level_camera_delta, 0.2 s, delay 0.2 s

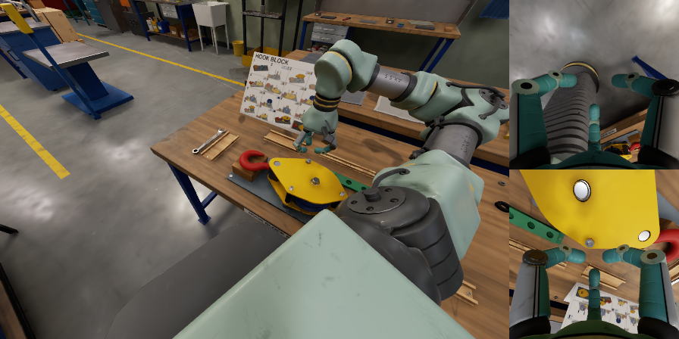R 176 372 397, 0 100 0, -84 0 54, 28, tips 0 -22 133, 19 11 133, -18 11 133. L -562 299 -10, 0 100 0, -67 0 74, 57, tips 0 36 138, 32 -18 138, -32 -18 138. Base. Head -37 50. Camera 1354, 0 76 64, 100 0 0

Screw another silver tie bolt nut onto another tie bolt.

R500502503500500500501t500500500i500500500m500500500 L500500503500500500499t500500500i500500500m499500500 B529462595 E500500
